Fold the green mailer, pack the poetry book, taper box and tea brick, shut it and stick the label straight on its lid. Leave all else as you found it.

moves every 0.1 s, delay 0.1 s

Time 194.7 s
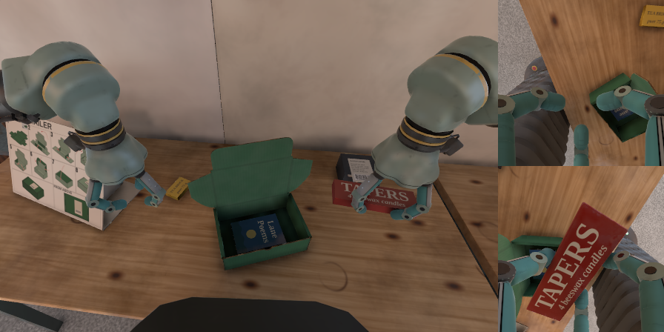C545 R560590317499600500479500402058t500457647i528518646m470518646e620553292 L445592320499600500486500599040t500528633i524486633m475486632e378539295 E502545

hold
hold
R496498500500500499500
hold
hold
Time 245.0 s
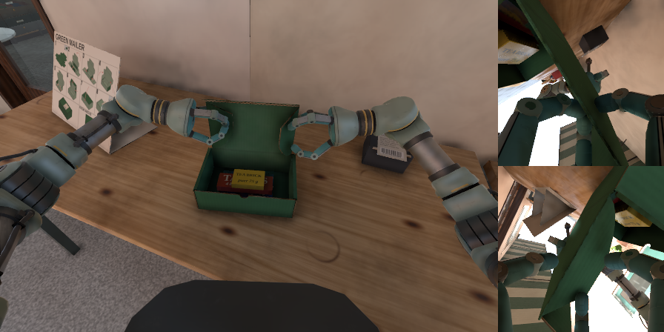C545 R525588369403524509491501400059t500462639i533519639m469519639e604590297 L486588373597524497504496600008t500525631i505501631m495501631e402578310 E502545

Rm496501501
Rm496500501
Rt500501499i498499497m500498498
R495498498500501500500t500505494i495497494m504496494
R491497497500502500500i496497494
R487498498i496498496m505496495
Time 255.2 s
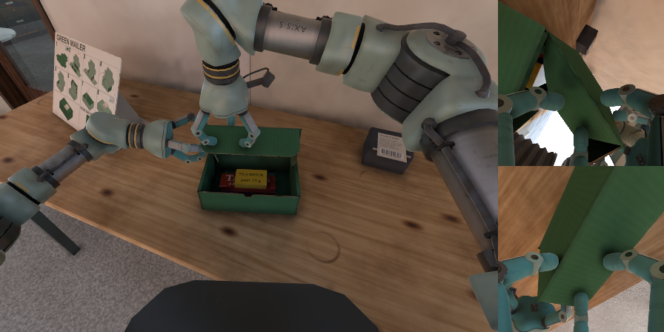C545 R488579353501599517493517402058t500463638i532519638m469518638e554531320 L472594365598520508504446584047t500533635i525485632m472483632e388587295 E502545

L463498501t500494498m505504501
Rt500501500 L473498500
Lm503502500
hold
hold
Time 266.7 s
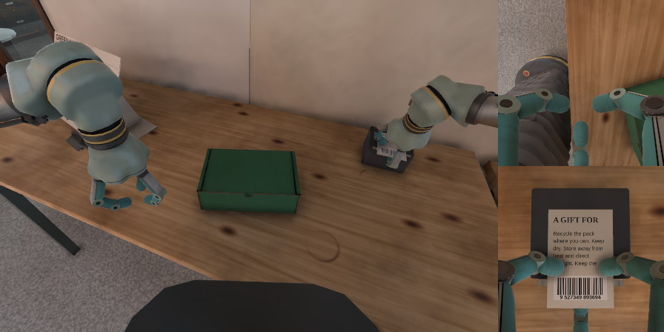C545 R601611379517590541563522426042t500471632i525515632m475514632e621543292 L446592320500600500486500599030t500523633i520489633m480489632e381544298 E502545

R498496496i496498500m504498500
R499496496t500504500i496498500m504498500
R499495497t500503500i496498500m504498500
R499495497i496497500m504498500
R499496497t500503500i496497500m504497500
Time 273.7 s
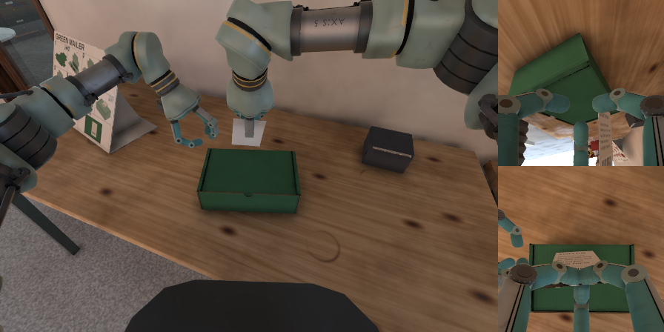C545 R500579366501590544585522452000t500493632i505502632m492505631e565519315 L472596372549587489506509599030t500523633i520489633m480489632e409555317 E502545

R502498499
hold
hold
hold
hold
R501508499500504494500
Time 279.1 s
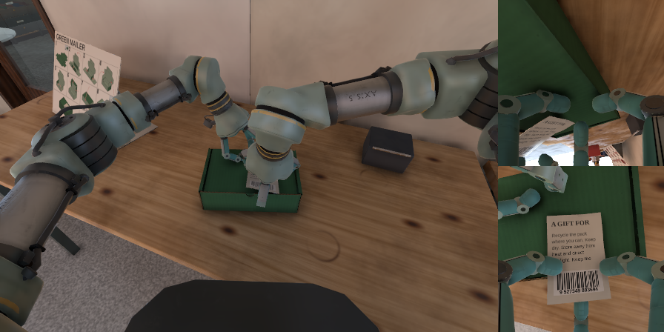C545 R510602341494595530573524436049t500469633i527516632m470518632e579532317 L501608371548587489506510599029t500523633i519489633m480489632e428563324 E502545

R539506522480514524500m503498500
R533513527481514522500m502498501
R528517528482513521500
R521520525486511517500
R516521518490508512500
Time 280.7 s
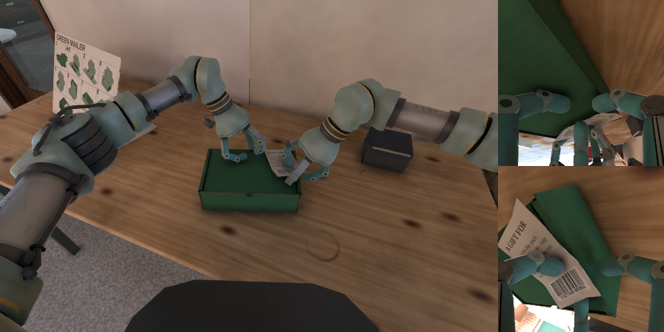C545 R527612355456590502543523413046t500469631i527516632m473516632e606557307 L501608372547588489506509599029t500523633i519489632m480489632e429562324 E502545

Rt500498504 L502505498505499521500
L501505497505499521500
Rt500497504 L500505497505500521500
Rt500497504 L499505495505500521500i507498504
L499505492504500520500i506497504
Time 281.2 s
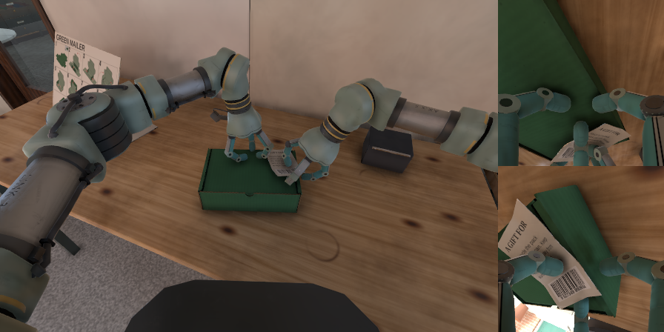C545 R527612355456590503543523413046t500470632i527516632m473516632e606557307 L502610371519598496503503600029t500523633i520490632m480489632e438553326 E502545

Rt500497505m500500501 L498504484503500514500i506496504
Rt500496505 L498503477
L497503471500500502500
Rm500499500 L497503469i503495503
L497503469
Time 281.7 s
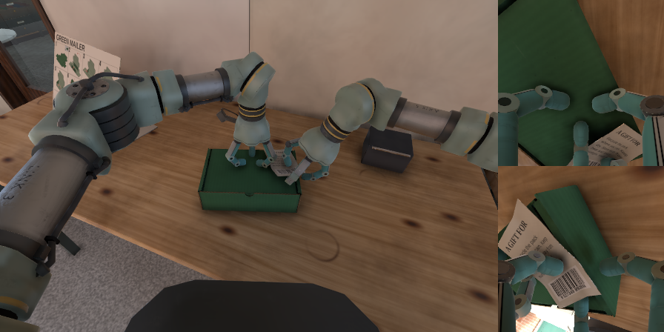C545 R527612355456590503543524413046t500470632i527516632m473516633e606557307 L501611365500600501503499600031t500523632i523490633m480489632e442549326 E502545

Rt500495504 L498503468i502495503
L497503469i501495503
L498503470t500501501i501495503
L498503479i501495503
Li501495503e497508500
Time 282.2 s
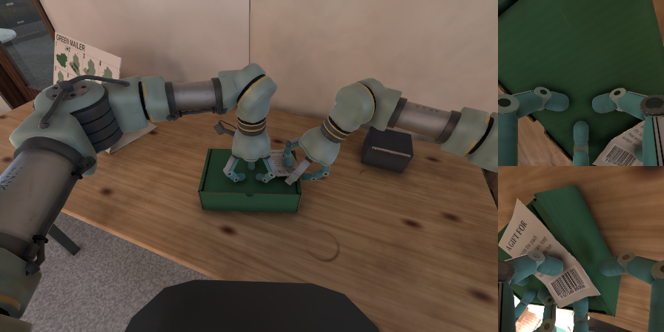C545 R528612355456590503543524413046t500469632i527516632m473515633e606557307 L501611352500600501503499600031t500523632i522488633m480489632e435549326 E502545

Rm500500499
Rt500495504m500501499 Li500496502
hold
R500506499t500494505 L498502497i500497502
R502494498 L498491497t500499500
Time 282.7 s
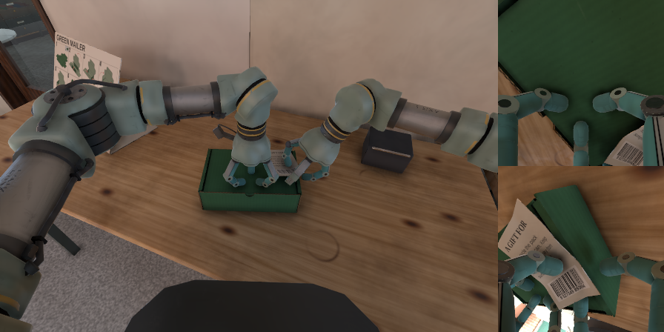C545 R528612355456590503543524413046t500469632i527516632m473515632e606557307 L501611350500600501503499600031t500524633i521487633m480489632e435551326 E502545

R506480498 L497477496
R516468492m499501501 L488464496
R526460483499500499500t500501499 L476460493i499502499
R539464473t500504496 L459466490i499503498
R546470468t500504496 L447476489i499503498
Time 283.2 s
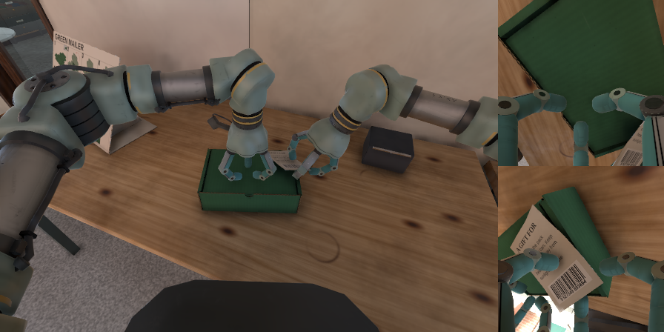C545 R532604352457590501543522412050t500464637i527516632m473516633e609552303 L497602348500600500502500600031t500523633i521485635m480489632e431544323 E502545

R550476466 L439483489
R550478467t500501499 L436486490
R537484475 L436487490
R520490486 L436487489
L436487489
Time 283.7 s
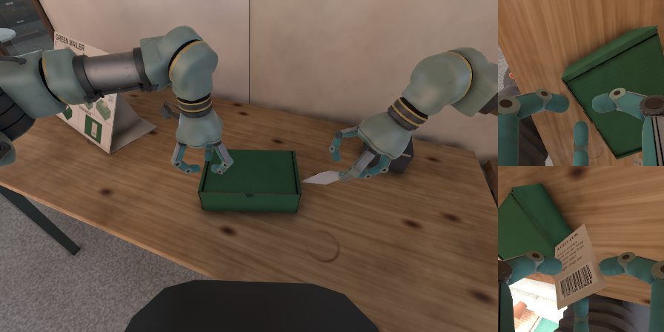C545 R553593340457590502543522412047t500468632i527516632m472516633e626547287 L473594344500600500503500600030t500523633i520488633m480489632e408539316 E502545

L437487490
L453490492
Rm500499500
L493498497
hold
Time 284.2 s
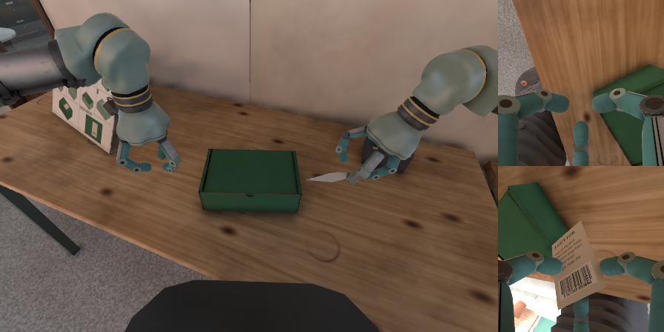C545 R555592339458591501543521412047t500468632i527516632m472516633e627546286 L450590340501600500503500600030t500523633i520488633m480489632e390536305 E502545

hold
hold
hold
Rm500500499
R499499498 L499499498
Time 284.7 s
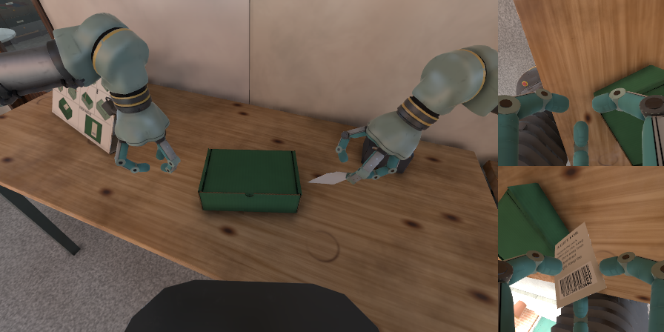C545 R555593339458591501543521412047t500468632i527516632m472515633e627546286 L450590340500600500503500600030t500523633i520488633m480489632e389536304 E502545

hold
hold
Rm500501500
hold
hold
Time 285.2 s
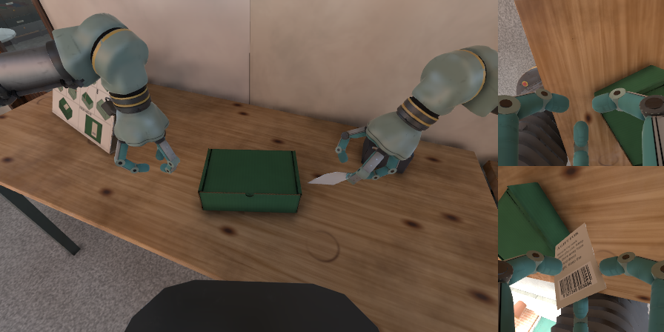C545 R554593339458591501543521412047t500468632i527516632m473515632e627546286 L450590340500600500503500600030t500523633i520488633m480489632e389536304 E502545

Rm500500501
hold
hold
hold
Rm501500500
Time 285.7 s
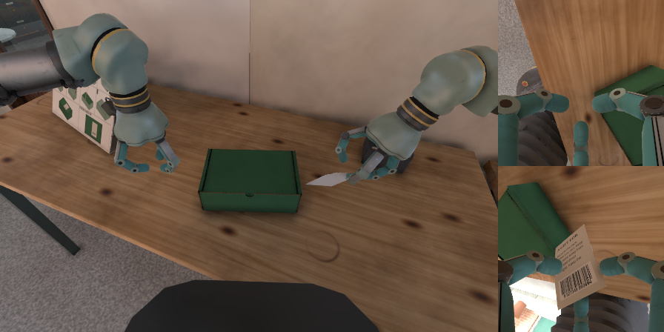C545 R554593339458591501543521412047t500468632i527516632m473516633e627546286 L450590340500600500503500600030t500523633i520488633m480489632e389536304 E502545

hold
hold
R497490500501503496500 L505500508499500496500
R493482501502506492500 L511502517498500492500
R487475504503509489500m500499500 L516504525498500489500
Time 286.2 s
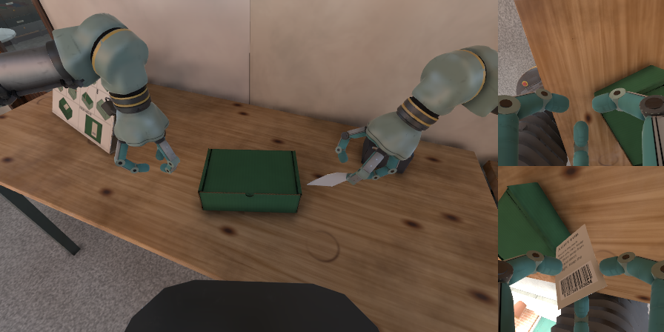C545 R554592339458591501543521412047t500468632i527516632m473516633e627546286 L450590341501600500503500600030t500523633i520488633m480489632e389536305 E502545

R482476507502509488500 L516505526498500488500
R473481511502507490500m499499500 L517505526498500487500
R465488514501505492500 L517505525498500487500
R459494517501504495500 L517505525498500488500
R457497519501503496500 L517504525498500488500
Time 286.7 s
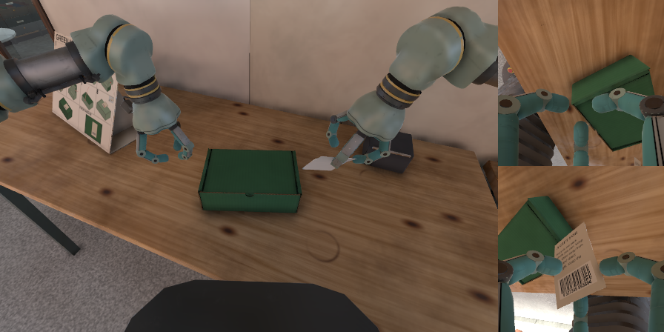C545 R546584343473596508535518408047t500468632i527516632m473515633e617537295 L458592352518598496503504600030t500523633i520488633m480489632e394543309 E502545

R457498520501502497500m500501500 L517504526498500488500
R456498519501502498500 L517504525498500487500
R456498519501502498500 L517504525498500488500
R456499519501502498500 L517505525498499488500
R457499519501502497500 L518505525498499488500
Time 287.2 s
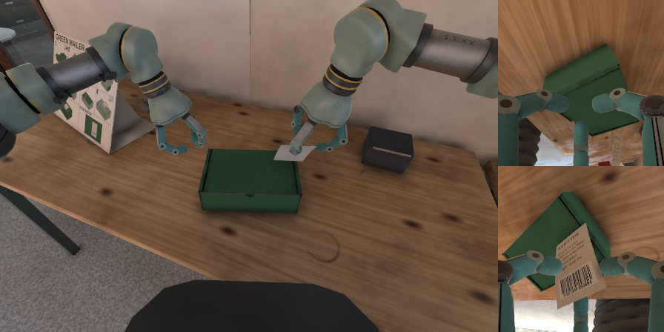C545 R528584351478597510533517407047t500468632i527516632m473516633e600534308 L466594363536593492504507600030t500523633i520488633m480489632e400548313 E502545

R459499518501502498500 L516505524499499488500
R463499516501502498500m500500499 L512502516499500492500
R467500514501502498500 L506500507500500496500
R472501512
R476501510501501499500
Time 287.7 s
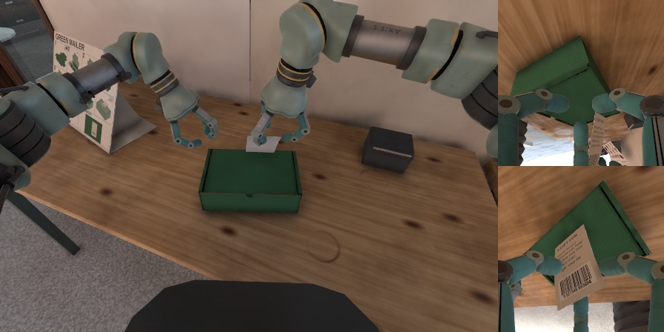C545 R510584359482598511531516406047t500468632i527516632m473516632e581532316 L472596372549587490505509599030t500523633i520488633m480489632e408553317 E502545

R484501506
hold
hold
Rm500500501
hold
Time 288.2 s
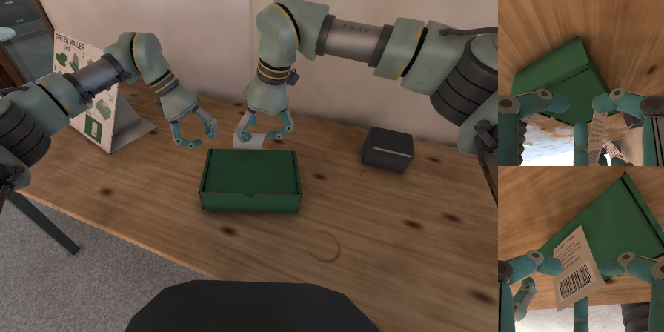C545 R504585362484598512530516406047t500468632i527516632m473516632e573532318 L472596372549587490505509600030t500523633i520488633m480489632e408553317 E502545

hold
hold
R502499499
L502498498
hold
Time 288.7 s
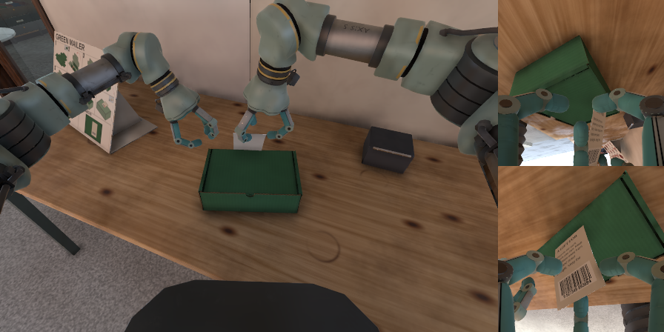C545 R504585362483598512530516406047t500468632i527516632m473516633e573532318 L472596372549587490505509600030t500523633i520488633m480489632e408553317 E502545

hold
R501499498
hold
hold
hold
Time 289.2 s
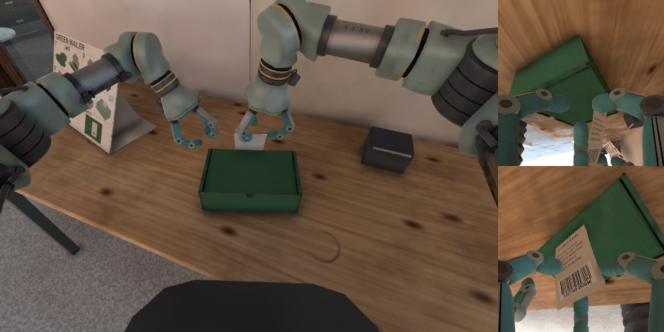C545 R504585362483598512530516406047t500468632i527516632m473516633e574532318 L472596372549587490505509600030t500523633i520488633m480489632e408553317 E502545

hold
hold
hold
hold
hold
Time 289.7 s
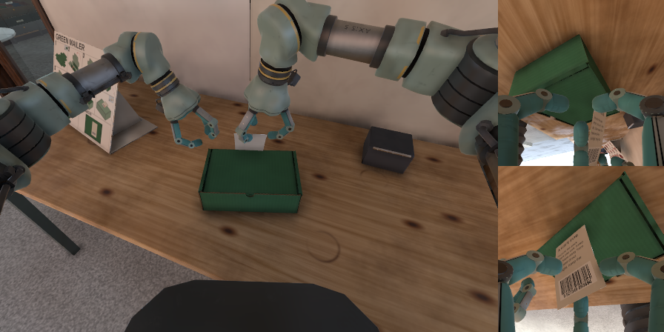C545 R504585362483598512530516406047t500468632i527516632m473516633e574532318 L472596372549587490505509600030t500523633i520488633m480489632e408553317 E502545

Rm500500499
hold
hold
hold
hold
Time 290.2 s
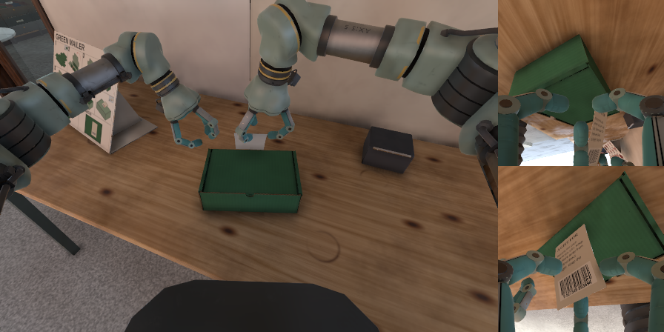C545 R504585362483598512530516406047t500468632i527516632m473516632e574532318 L472596372549587490505509600030t500523633i520488633m480489632e408553317 E502545

hold
Rm500500501
hold
R501502497502500499500
R502509494506501497500
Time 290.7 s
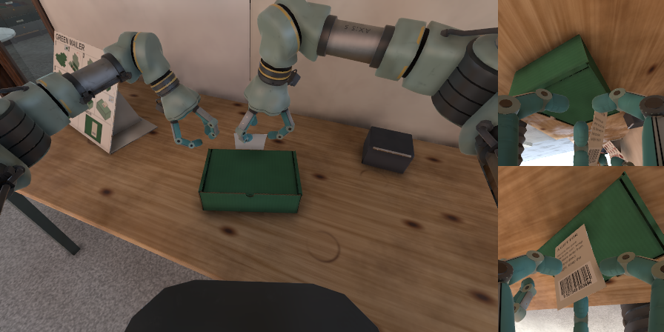C545 R504585362483598512530516406047t500468632i527516632m473516633e574532318 L472596372549587490505509600030t500523633i520488633m480489632e408553317 E502545

R503514490510501495500
R503516488514501496500
R502514486515501497500
R501513486516501499500
R501512485516500499500
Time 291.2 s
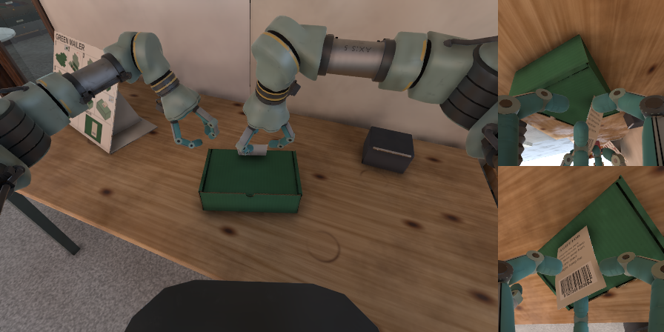C545 R505590359488596526530529409047t500468632i527516632m473516633e577533317 L472596372549587490505509600030t500523633i520488633m480489632e408553317 E502545

R500512485516500500500
R500514485516500500500 L509501499
R500517485515500500500 L523505498
R500518485514500499500 L536509497
R500519487512500499500 L543511497
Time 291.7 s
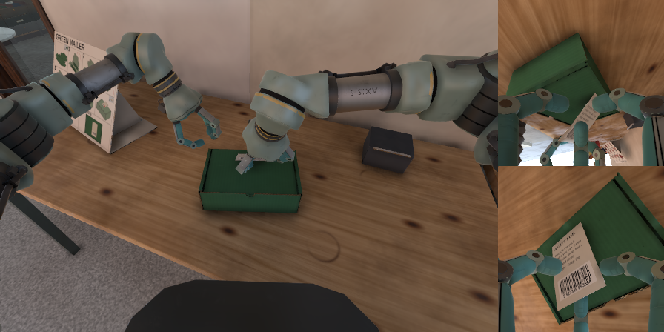C545 R505596354489587548530549418047t500468632i527516632m473516633e581536317 L475597372549587490504509600030t500523633i520488633m480489632e410553318 E502545

R500519489510500500500 L544511497
R500519491508500500500m500500499 L544511497
R501515494506500500500 L544512497
L544512497
L536509497
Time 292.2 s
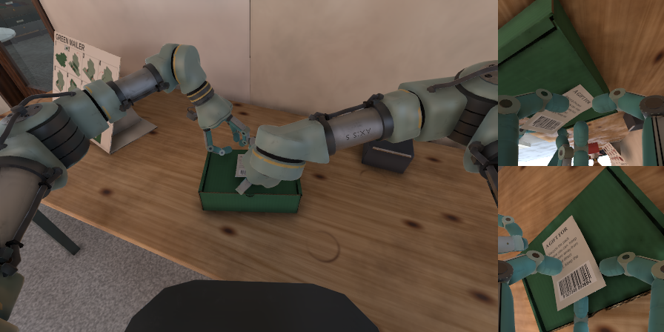C545 R505605350489579561530561426047t500468632i527516632m473516632e579540318 L493602371549587490505509599030t500523633i520488633m480489632e421557322 E502545

L522505497
L508501498
hold
Rm500500501
hold
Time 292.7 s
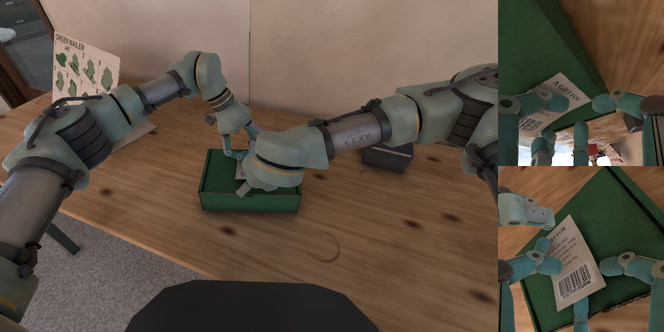C545 R505605350489578562530561427047t500468632i527516632m473516632e578540318 L503605371549587490505509600030t500523633i520488633m480489632e428559323 E502545

R500499499
hold
L500500497
L500503494
L501506492
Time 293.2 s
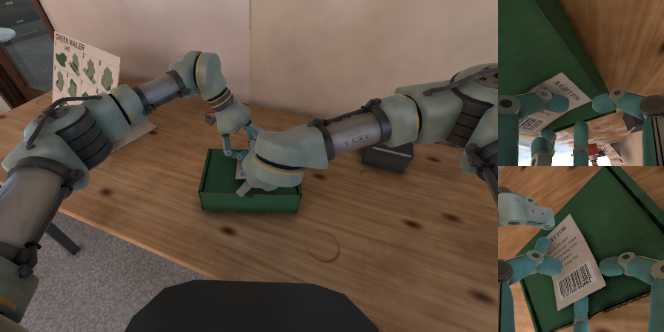C545 R505605350490578561530561427047t500468632i527516632m473516633e578541318 L503605371549587490505509600030t500523633i520488633m480489632e428559323 E502545

L501508492
L501508495
L500507497
L501507498
hold
